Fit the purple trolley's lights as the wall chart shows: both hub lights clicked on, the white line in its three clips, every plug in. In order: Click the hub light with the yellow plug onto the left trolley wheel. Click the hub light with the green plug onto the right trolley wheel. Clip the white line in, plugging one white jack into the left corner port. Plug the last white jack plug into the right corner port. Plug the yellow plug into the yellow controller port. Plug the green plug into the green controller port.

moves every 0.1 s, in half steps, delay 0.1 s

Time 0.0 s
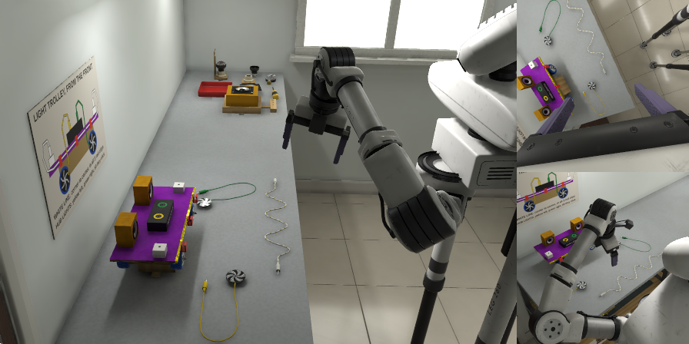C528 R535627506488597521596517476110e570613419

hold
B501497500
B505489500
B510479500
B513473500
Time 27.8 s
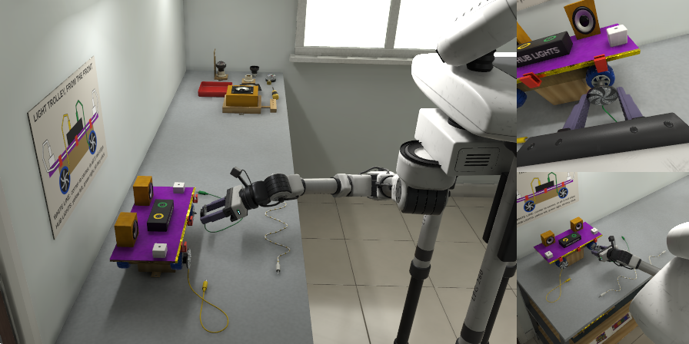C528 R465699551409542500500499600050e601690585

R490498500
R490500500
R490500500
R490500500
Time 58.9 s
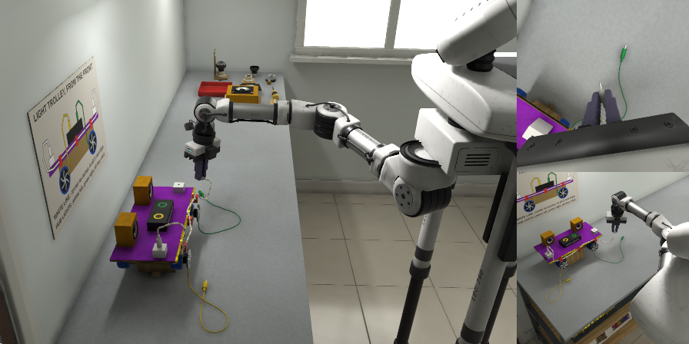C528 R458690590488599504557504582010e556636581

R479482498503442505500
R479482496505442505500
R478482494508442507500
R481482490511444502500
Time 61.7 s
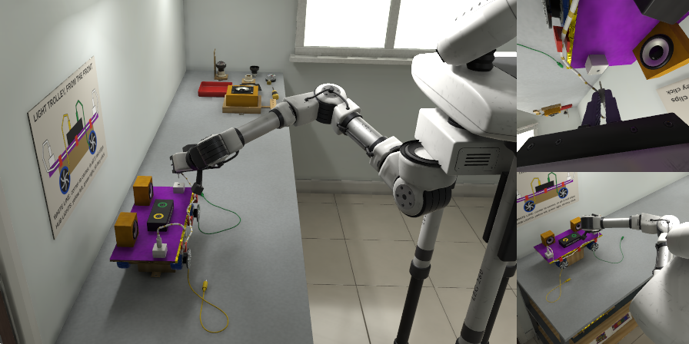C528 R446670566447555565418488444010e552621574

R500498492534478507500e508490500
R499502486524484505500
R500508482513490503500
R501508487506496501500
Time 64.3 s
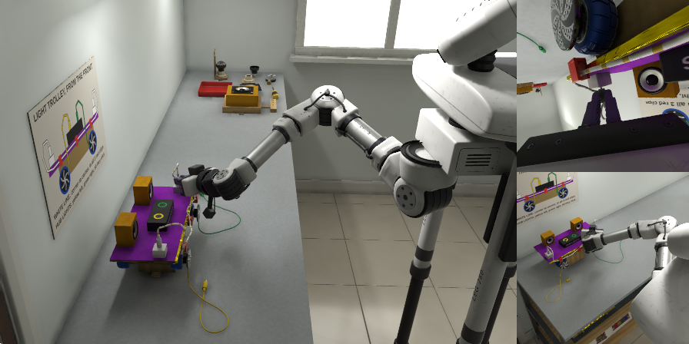C528 R447676562433532567429500429010e551622574

hold
hold
R500514500495500495514
R500504500
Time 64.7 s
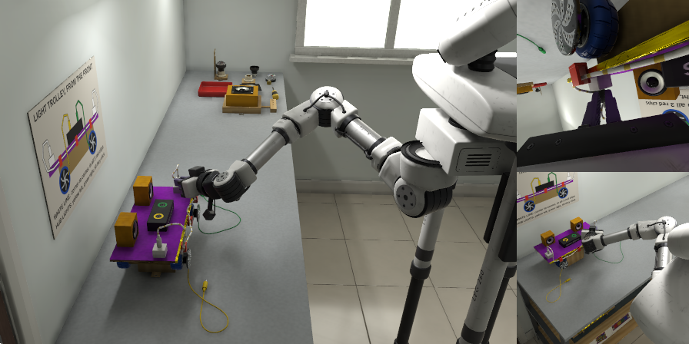C528 R447677562433531567429500429010e551623574

R500502500
hold
R500498500
R500498500
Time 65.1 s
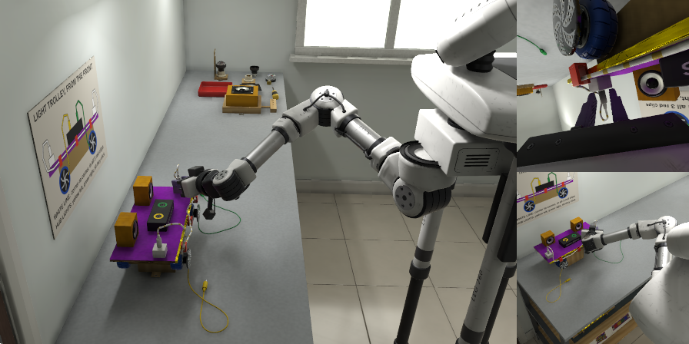C528 R447677562433534566429500429024e551622574

hold
hold
R519490482500500500510
R537482461498502500500
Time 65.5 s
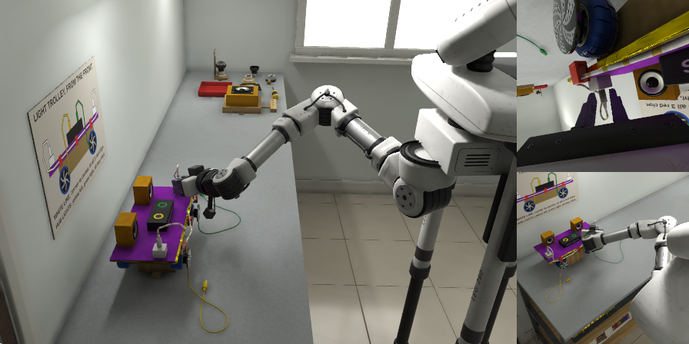C528 R447677562433534566429500429024e552622574

R550478446488506503500
R553482444475512505500
R543494454461520510500
R528508469452526512500e504540520
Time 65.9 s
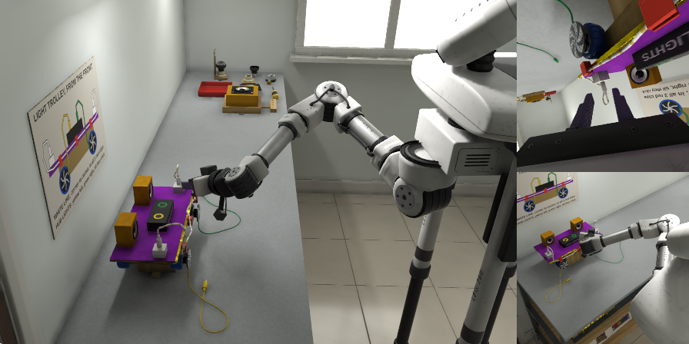C528 R458673550436541565425488434034e553619574

R520514477448532513500
R520514477447536511500
R519512473449536511500
R519512473451538510500
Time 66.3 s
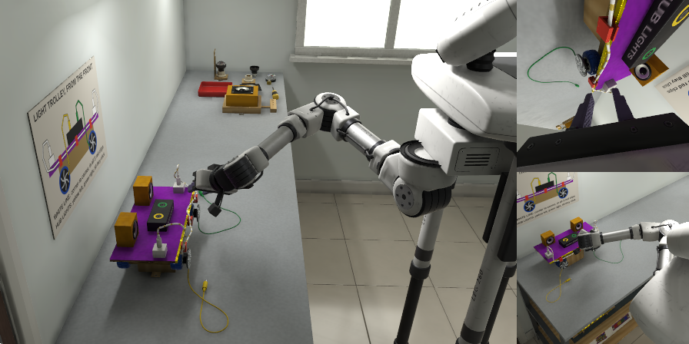C528 R463675545447560560415460464034e553628577

R521512475455542510500
R521512475457544507500e491514498
R521512475459546507500e494484493
R521510475460548504500e494478491
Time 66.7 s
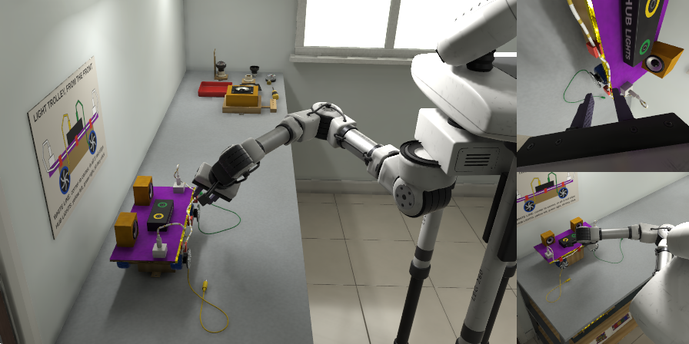C528 R467678539459576551414449507034e551635578

R521510473462550502500e496476493
R519512473464552502500e492494493
R516514472468552505500e490492490
R514518470473554508500e489486488
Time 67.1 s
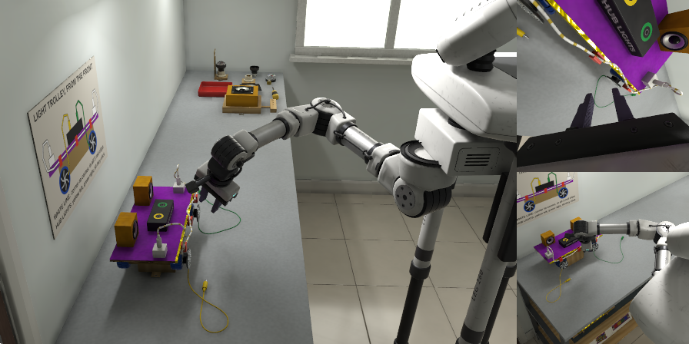C528 R471680534475588540427456552034e550631576

R510518469483556516500e485494487
R507522468493556524500e479512486
R505526466496556528500e473512481
R503528467496556529500e477486476
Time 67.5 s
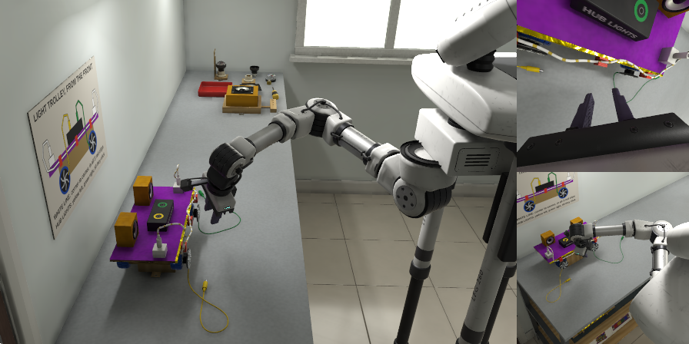C528 R474685527478589539462455581034e546630573

R503530467496556531500e474486473
R503530467496554531500
R501530465495554532500e469502472
R501528465495554534500e468492464
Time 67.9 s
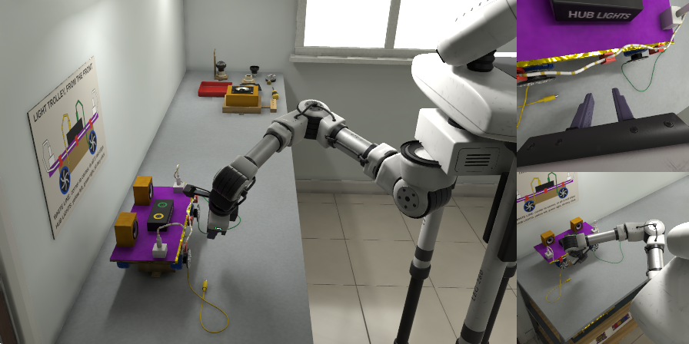C528 R474691520475585546508455589034e540630568

R503528465493552534500e468506466
R503528465493552534500e470502465
R503528467493552536500e469494460
R503528465494550538500e469502462
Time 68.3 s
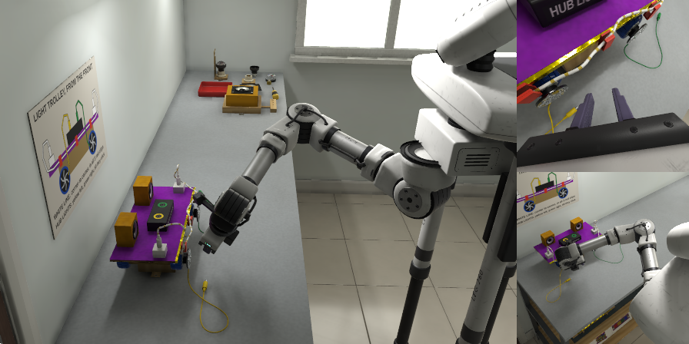C528 R474697513473582551547465581034e534630560

R503530465492550539500e470496457
R500532463492548539500e467506452
R493534457493540532500e464516446
R488538452495530524500e465510440
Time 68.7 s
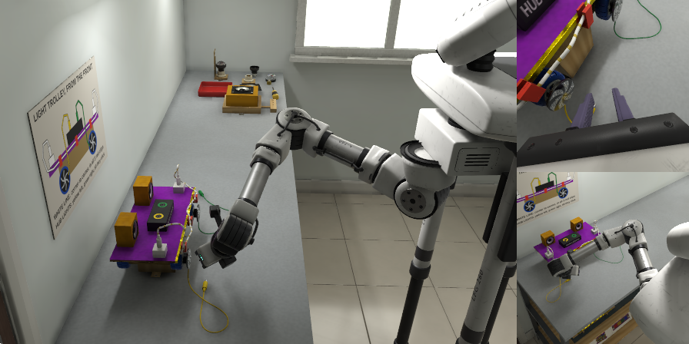C528 R475704504470576558583491556034e527630550

R485532460497516515500e472504447
R485524470
R491514486
R497504495
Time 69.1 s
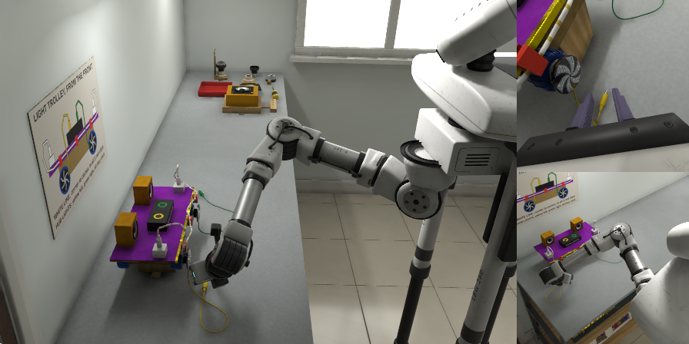C528 R471711496469574559588500547034e520632540

hold
hold
R497514503
R495528503
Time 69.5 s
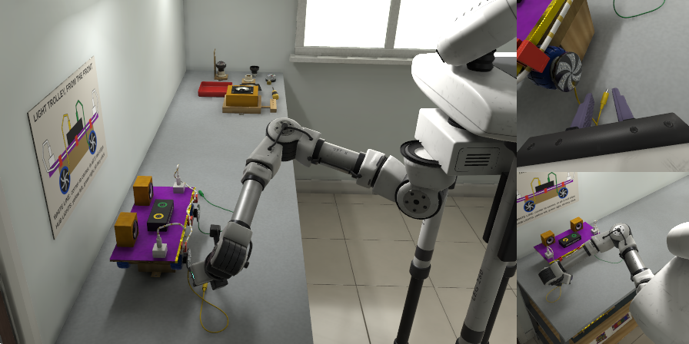C528 R471711496469574559588500547034e520633539

R496530501
R498522500
R500512500
hold
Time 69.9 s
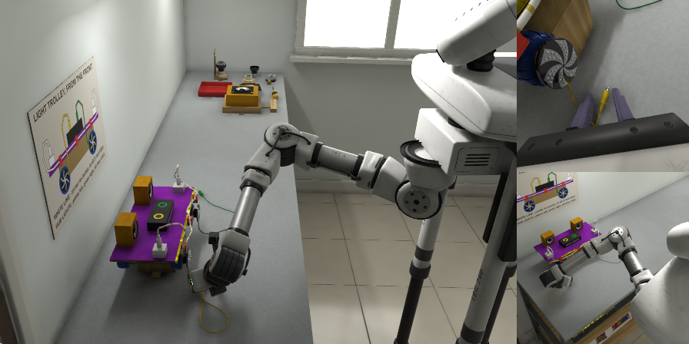C528 R471716496469574559588500547034e519636539

hold
R500500500500500500466
hold
hold
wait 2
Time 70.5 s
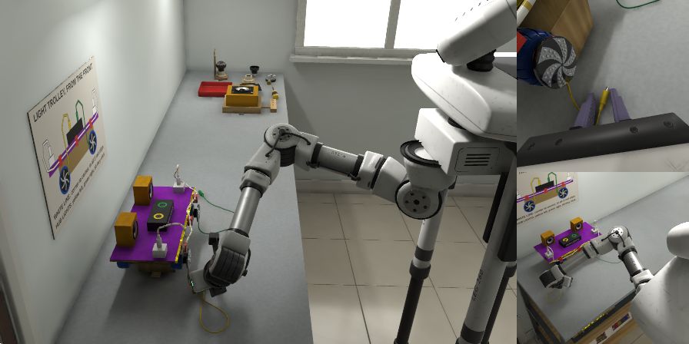C528 R471717496469574559588500547020e519636539

hold
hold
hold
R505474503495502503500
R514450507487504507500
